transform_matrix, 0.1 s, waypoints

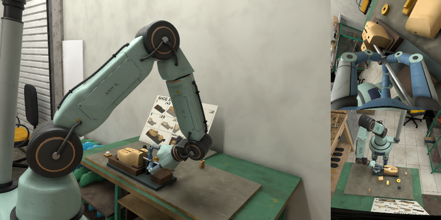R 364 44 75, 3 85 -53, 4 -53 -85, 11, tips 0 -20 132, 9 6 133, -9 5 132. Base. Camera -269 -555 465, 75 64 -20, 66 -75 5
matrix: 0.999 0.043 0.028 0.364 -0.001 -0.532 0.847 0.044 0.051 -0.846 -0.531 0.075; gripper: 0.011; thumb: 0.000 -0.020 0.132; index: 0.009 0.006 0.133; middle: -0.009 0.005 0.132
base: 0.000 0.000 0.000

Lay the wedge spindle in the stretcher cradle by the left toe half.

matrix: 0.999 0.036 0.025 0.365 -0.002 -0.525 0.851 0.043 0.044 -0.850 -0.525 0.075; gripper: 0.000; thumb: 0.000 -0.018 0.131; index: 0.007 0.004 0.132; middle: -0.007 0.004 0.131
